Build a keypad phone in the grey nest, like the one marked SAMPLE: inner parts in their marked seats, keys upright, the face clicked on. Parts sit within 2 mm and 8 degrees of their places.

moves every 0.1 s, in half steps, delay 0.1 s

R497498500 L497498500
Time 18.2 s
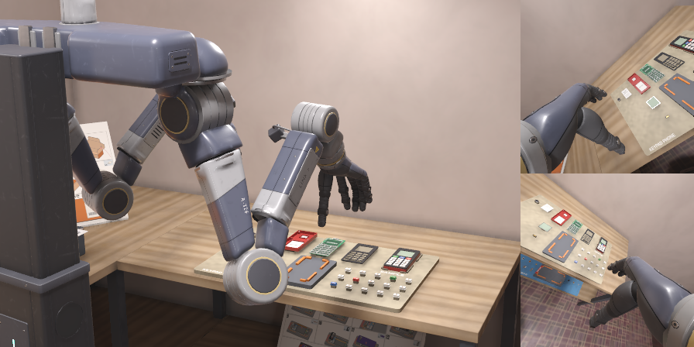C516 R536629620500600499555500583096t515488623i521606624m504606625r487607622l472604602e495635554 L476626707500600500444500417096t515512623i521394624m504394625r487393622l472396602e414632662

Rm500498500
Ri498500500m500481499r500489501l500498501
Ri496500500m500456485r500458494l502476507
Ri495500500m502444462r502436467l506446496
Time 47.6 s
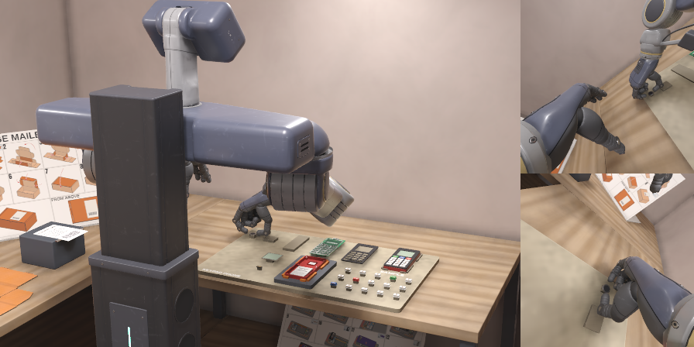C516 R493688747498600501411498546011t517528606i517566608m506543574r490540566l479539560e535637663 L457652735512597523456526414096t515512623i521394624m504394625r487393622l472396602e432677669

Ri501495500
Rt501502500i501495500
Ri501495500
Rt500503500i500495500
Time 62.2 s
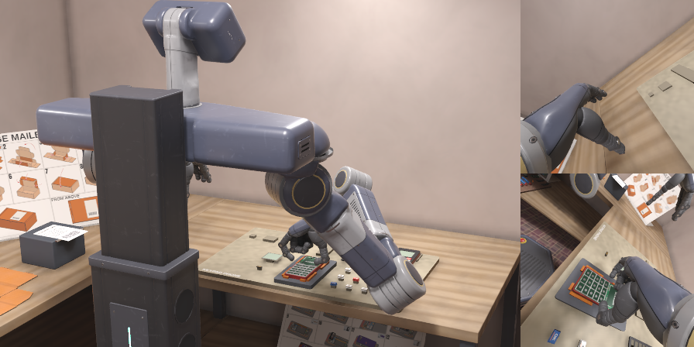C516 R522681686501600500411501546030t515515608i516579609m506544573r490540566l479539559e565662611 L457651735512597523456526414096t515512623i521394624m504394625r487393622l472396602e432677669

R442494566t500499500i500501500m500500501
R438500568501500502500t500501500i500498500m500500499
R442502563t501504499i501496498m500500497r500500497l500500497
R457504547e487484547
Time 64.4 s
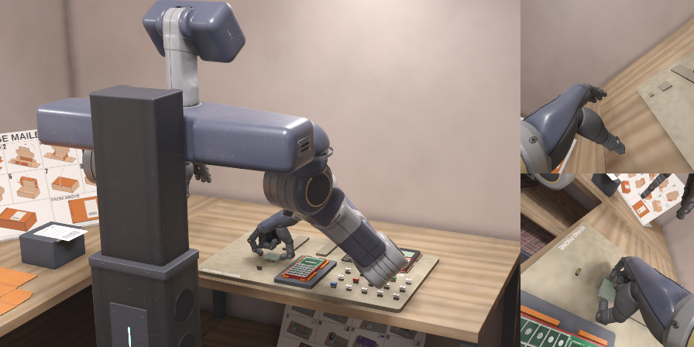C516 R505688706499600500411499546029t516516607i516578607m506544574r490540566l479539559e559659629 L457652735512597523456526414096t515512623i521394624m504394625r487393622l472396602e432677669

hold
Rt501504500i501495500
Ri501495500
Rt500498500i500499500
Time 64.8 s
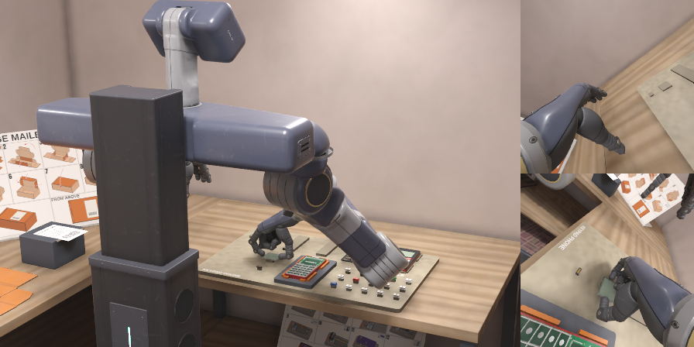C516 R505689706499600500411499546022t517521606i517573608m506544574r490540566l479539559e559659628 L457652735512597523456526414096t515512623i521394624m504394625r487393622l472396602e432677669

Rt499501499i500498499m500500499r500501499l500500499
Ri500498499m500500497r500500497l501500497
Rt500504499i500497499
Ri501496499m500500497r500500497
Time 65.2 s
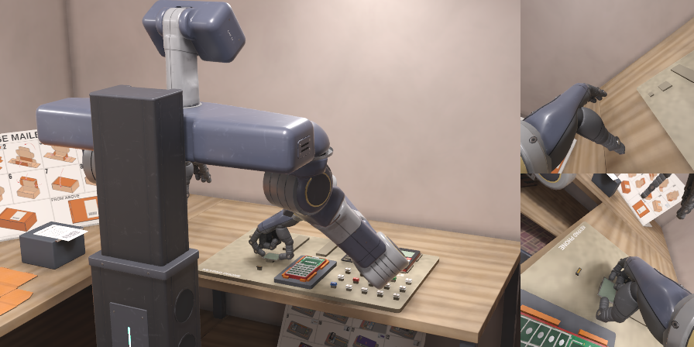C516 R505689706499600500411499546022t516520606i517573608m506544572r490540564l479539557e559659629 L457652735512597523456526414096t515512623i521394624m504394625r487393622l472396602e432677669

Ri501495499m500500497r500500497l500500498
Rm500500497l500500498
Rm500500497r500501497l500500498
R499498498
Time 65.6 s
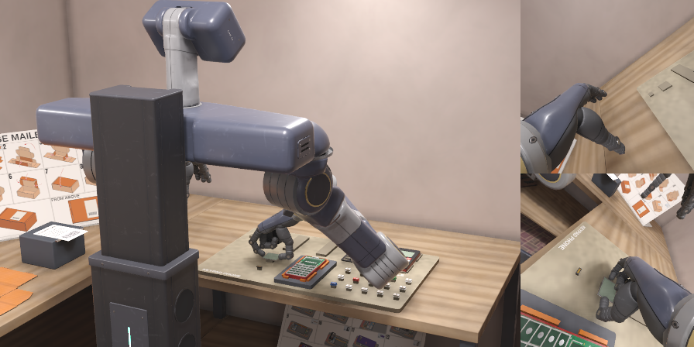C516 R505688706499600500411499546022t517521606i517573608m506544569r490540561l479539555e559659628 L457652735512597523456526414096t515512623i521394624m504394625r487393622l472396602e432677669

R499492498m500500497l500501499
R500482497
R506468495r499501499l500501499
R516458488502498499500
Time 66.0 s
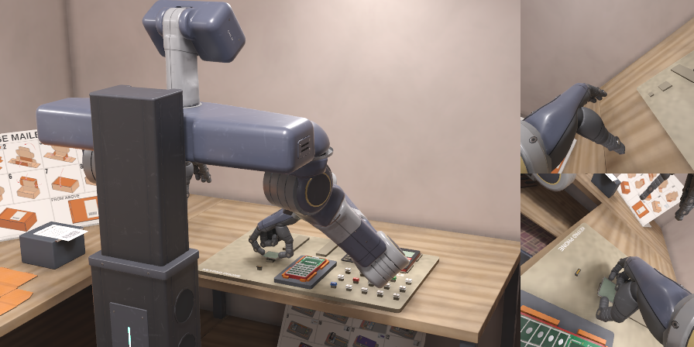C516 R505686706499600500411499546022t517521606i517573608m506544566r490541559l479540554e560658629 L457652735512597523456526414096t515512623i521394624m504394625r487393622l472396602e432677669

R540466470502498496500
R567482453504500492500e529502451
R577494446503500490500e529506439
R575498447501500492500e520508440
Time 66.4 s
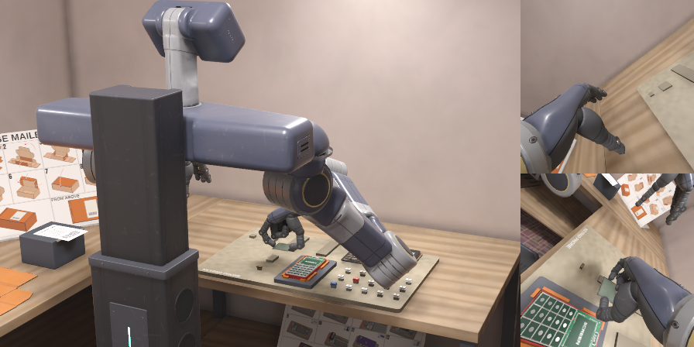C516 R516680699503600503411501546022t517521606i517573608m506544565r490542558l478541553e566658620 L457652735512597523456526414096t515512623i521394624m504394625r487393622l472396602e432677669

R556502458502500493500e511508452
R537506473
R519508486
R508506494499500498500
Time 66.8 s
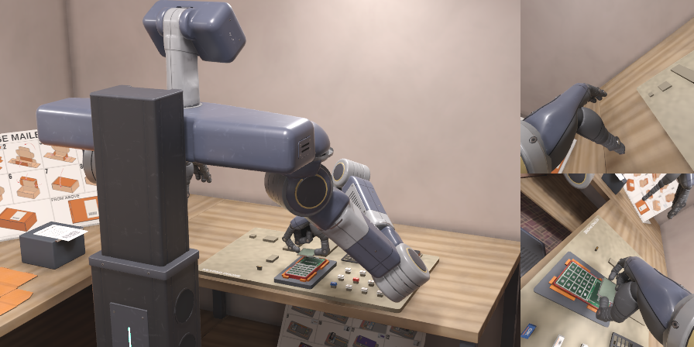C516 R528681691507600504411504546022t517521606i517573608m506544565r490542558l478541553e567660612 L457652735512597523456526414096t515512623i521394624m504394625r487393622l472396602e432677669

hold
R499500498
hold
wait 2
R499508498
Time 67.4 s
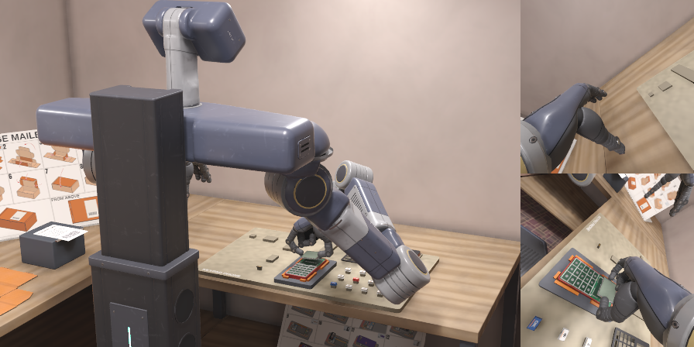C516 R528682690507600504411505546022t517521606i517573608m506544565r490542558l478541553e567660612 L457652735512597523456526414096t515512623i521394624m504394625r487393622l472396602e432677669

R500516497498502501500
R500514497
R499508498498500501500
R496504498
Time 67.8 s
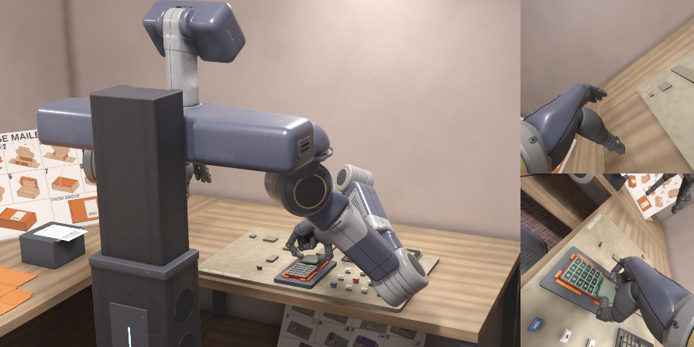C516 R528684690507600503412505547022t517521606i517573608m506544565r490542558l478541553e566661611 L457652735512597523456526414096t515512623i521394624m504394625r487393622l472396602e432677669

R493502498
R496500498498500507500
R500502497495500514500t500502500i500496499
R500502497497500510500t500501500i500499500
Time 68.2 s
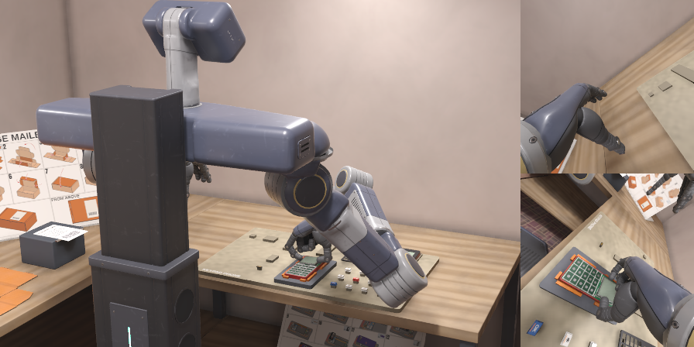C516 R528685690503600501411502546022t517521606i517573608m506544565r490542558l478541553e565662611 L457652735512597523456526414096t515512623i521394624m504394625r487393622l472396602e432677669

Rt500499500i500501500
Rt500498500i500503500
Rt499496500i500504500
Rt500497500
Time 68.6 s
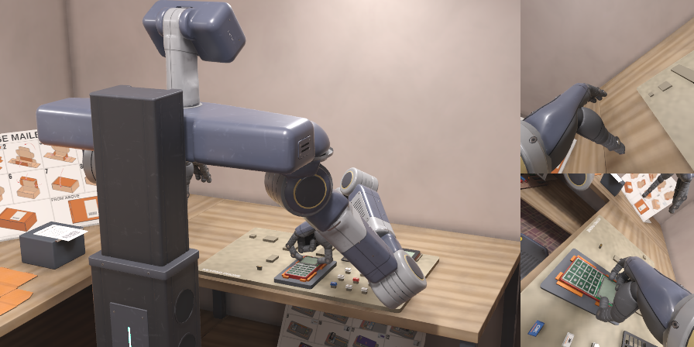C516 R528685690500600500411500546024t517519607i517574608m506544565r490542558l478541553e565662611 L457652735512597523456526414096t515512623i521394624m504394625r487393622l472396602e432677669

Rt500499500m500500504r500500502l500499502
Rm500500506l500499504
Rm500500506r501497504
Rm500500505r500498504l500500503
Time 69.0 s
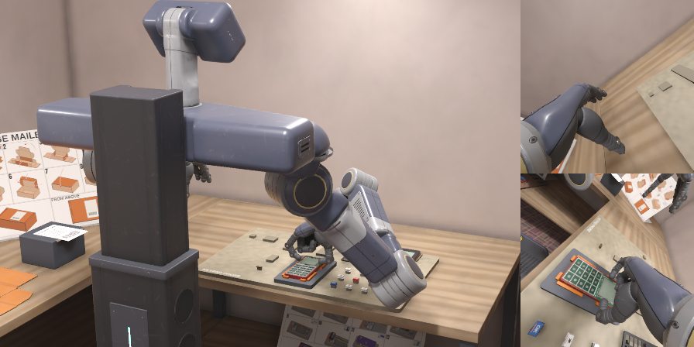C516 R528685690500600500411500546027t516517607i517576608m506544570r490541560l478540556e565662611 L457652735512597523456526414096t515512623i521394624m504394625r487393622l472396602e432677669

hold
R500498500r500500502l501500502
R500490500m500500501r500500502
R496482498t500505500i500495500r500501502l501499502
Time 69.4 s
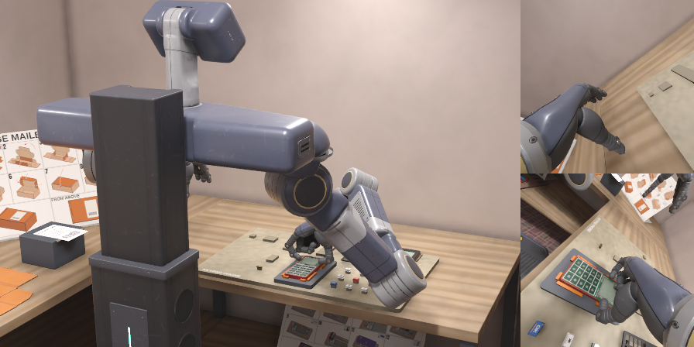C516 R528685690500600500411500546027t516517607i517576608m506544574r490539564l478540558e565661611 L457652735512597523456526414096t515512623i521394624m504394625r487393622l472396602e432677669

R476476498501502502500t501513500i501488500
R453474500i501488500r500501501
R428484501501504502500i501495500
R410494502501508502500i500496500e481508521
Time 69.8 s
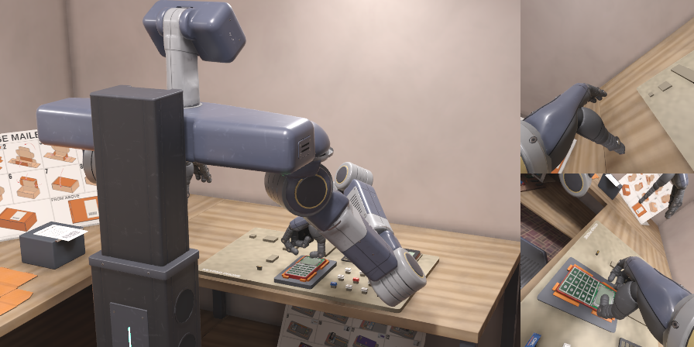C516 R521680690499600501412499547010t517529607i518565608m506543574r490540566l479539560e564662614 L457652735512597523456526414096t515512623i521394624m504394625r487393622l472396602e432677669

R404500501501508504500t500502500e479510523
R411500501502506503500t499494499i500496499l500500499
R433506500502506503500t500498499i500498499
R458510501t500499499i500498499
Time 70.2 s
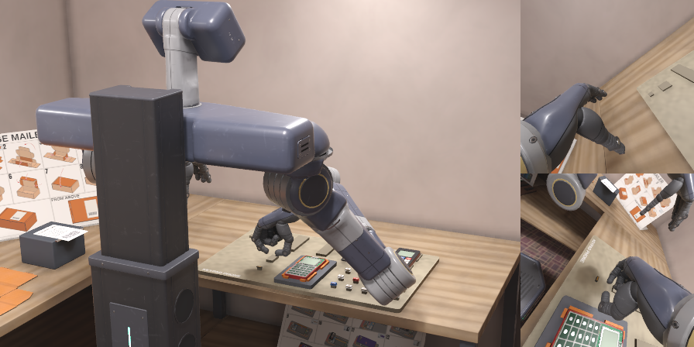C516 R501680691498600502415497552009t517528606i518562608m506543574r490540566l479539560e559664619 L457652735512597523456526414096t515512623i521394624m504394625r487393622l472396602e432677669

R480510500t501504499i501497499m500500498r500500498l500501498
R493508498t500502500i500500501m499500500r499500500l500500501
Rt500502500i500498500r500500499l501500500
Rt500501501i499502501m500500501r500500501l500500501
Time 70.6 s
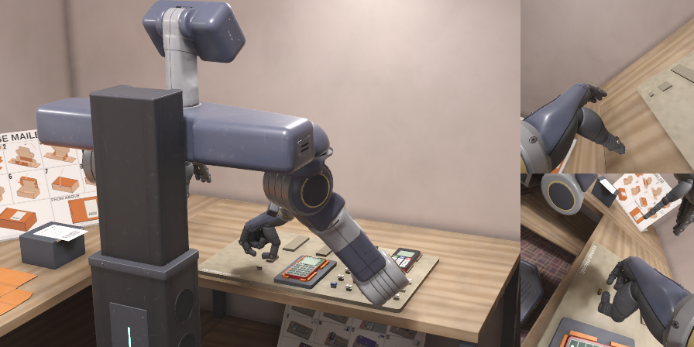C516 R497683691497600502415496553006t517531606i518561608m506543573r490540565l478539559e558665619 L457652735512597523456526414096t515512623i521394624m504394625r487393622l472396602e432677669

hold
hold
hold
R499512498
R499522498
